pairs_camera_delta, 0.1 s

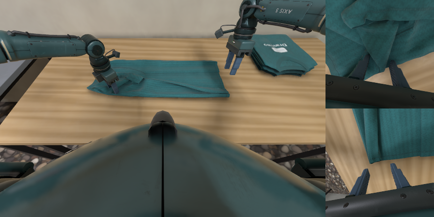R 294 -172 539, 1 75 67, 0 -67 75, 50. L -241 -99 599, 0 54 84, 72 58 -37, 47. Base. Head 0 57. Camera 1276, 0 -54 -84

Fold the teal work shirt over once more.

R: position x=+0 y=+0 z=+0 | L: position x=+0 y=+2 z=+3 rotation rx=+0.0 ry=-0.1 rz=-0.2 | head pan=+0.0 tilt=-0.1
